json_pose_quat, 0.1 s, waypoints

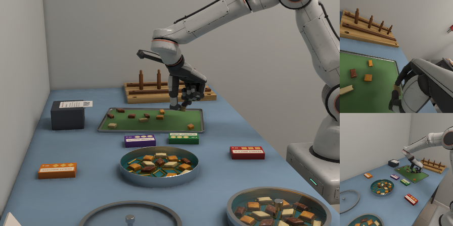R 502 -296 59, 1 0 -100, -71 -71 -1, 5, tips 24 46 155, 26 83 157, 9 61 95, -14 58 85, -30 57 77. Base. Camera 777 1225 526, -14 -94 -30, -99 15 0
{"arm": {"position": [0.502, -0.296, 0.059], "rotation": [0.003, -0.923, 0.384, -0.007], "gripper": 0.005, "thumb": [0.024, 0.046, 0.155], "index": [0.026, 0.083, 0.157], "middle": [0.009, 0.061, 0.095], "ring": [-0.014, 0.058, 0.085], "little": [-0.030, 0.057, 0.077]}, "base": [0.000, 0.000, 0.000]}

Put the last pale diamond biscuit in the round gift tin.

{"arm": {"position": [0.535, -0.210, 0.079], "rotation": [0.009, -0.907, 0.421, -0.008], "gripper": 0.000, "thumb": [0.025, 0.050, 0.153], "index": [0.026, 0.079, 0.156], "middle": [0.009, 0.063, 0.091], "ring": [-0.015, 0.060, 0.081], "little": [-0.030, 0.058, 0.074]}, "base": [0.001, 0.000, 0.001]}
